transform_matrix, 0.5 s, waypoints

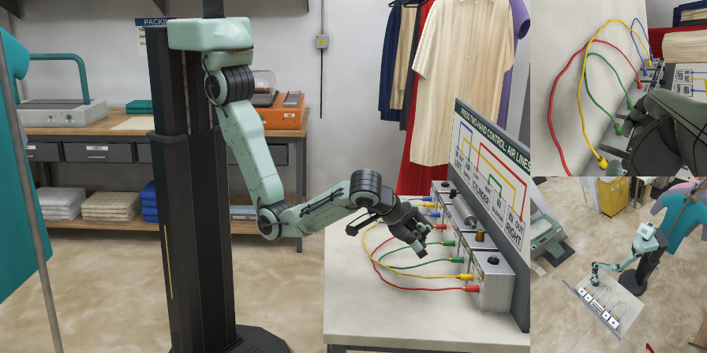R 657 103 112, 69 21 -69, -43 89 -16, 26, tips 22 25 129, 22 88 130, 8 52 89, -13 48 80. Base. Camera 1097 -962 707, -64 69 -34, 74 67 -2
matrix: -0.582 -0.429 0.691 0.657 -0.408 0.889 0.209 0.103 -0.704 -0.161 -0.692 0.112; gripper: 0.026; thumb: 0.022 0.025 0.129; index: 0.022 0.088 0.130; middle: 0.008 0.052 0.089; ring: -0.013 0.048 0.080
base: 0.000 0.000 0.000

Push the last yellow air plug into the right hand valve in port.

matrix: -0.711 -0.287 0.642 0.592 -0.266 0.955 0.132 0.057 -0.651 -0.076 -0.755 0.144; gripper: 0.027; ring: -0.013 0.048 0.079
base: 0.000 0.000 0.001
